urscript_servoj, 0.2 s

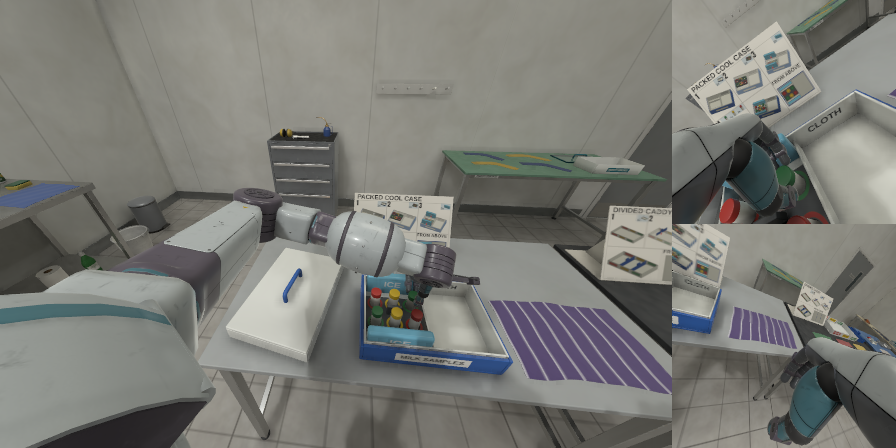R joints 86 102 -82 139 55 -52 51, 460 -424 232, 1 0 -100, 100 0 1, 60, tips 22 18 153, 30 98 155, 6 98 155. L joints 90 43 -93 110 40 -90 104, 685 156 106, -4 -1 -100, -84 -54 4, 33, tips 22 -28 153, 30 -83 154, 6 -80 153. Torso joints 525. Base. Head 39 34. Camera 150 55 699, 65 52 -56, 63 -78 0
servoj([1.4927, 1.7731, -1.4325, 2.4276, 0.9556, -0.8994, 0.8898]) # right
rq_move(126) # right
set_thumb([0.022, 0.018, 0.153]) # right
set_index([0.030, 0.098, 0.155]) # right
set_middle([0.006, 0.098, 0.155]) # right
servoj([1.5678, 0.7431, -1.6191, 1.9246, 0.6982, -1.5735, 1.8222]) # left
rq_move(183) # left
set_thumb([0.022, -0.028, 0.153]) # left
set_index([0.030, -0.083, 0.154]) # left
set_middle([0.006, -0.080, 0.153]) # left
set_torso([0.525])
set_base([0.000, 0.000, 0.0000])
set_head([0.6784, 0.5892])

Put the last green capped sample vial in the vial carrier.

servoj([1.4928, 1.7694, -1.4311, 2.4244, 0.9571, -0.9014, 0.8888]) # right
rq_move(127) # right
set_index([0.030, 0.099, 0.155]) # right
set_middle([0.006, 0.099, 0.154]) # right
servoj([1.5692, 0.7447, -1.6173, 1.9212, 0.7014, -1.5700, 1.8162]) # left
rq_move(178) # left
set_index([0.030, -0.084, 0.154]) # left
set_middle([0.006, -0.087, 0.155]) # left
set_base([0.000, 0.000, 0.0003])
